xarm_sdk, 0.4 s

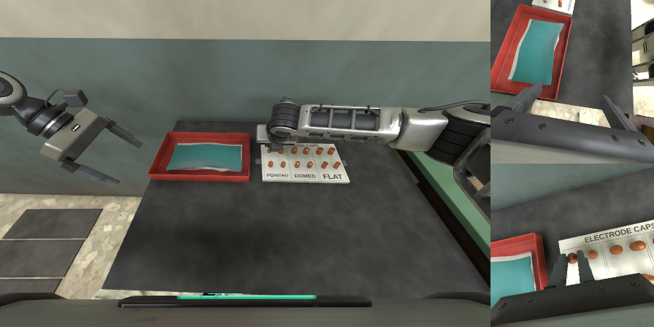R 515 -90 58, 51 -1 -86, -2 -100 0, 19. L 369 295 145, -3 -57 -82, -100 6 0, 109. Base. Head 0 52. Camera 115 0 460, 61 0 -79, 0 -100 0
right.set_servo_cartesian([515.3, -89.6, 57.7, -180.0, -30.8, -1.4])
right.set_gripper_position(148)
left.set_servo_cartesian([369.1, 295.4, 145.3, -179.8, -34.8, -93.7])
left.set_gripper_position(841)
base.move(0.0, 0.0, 0.0)
head.move(-0.1, 52.1)

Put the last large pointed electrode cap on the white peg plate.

right.set_servo_cartesian([515.3, -89.6, 48.7, -179.9, -30.8, -1.4])
right.set_gripper_position(0)
left.set_servo_cartesian([369.1, 295.2, 145.1, -179.8, -34.8, -93.7])
head.move(-0.1, 52.0)
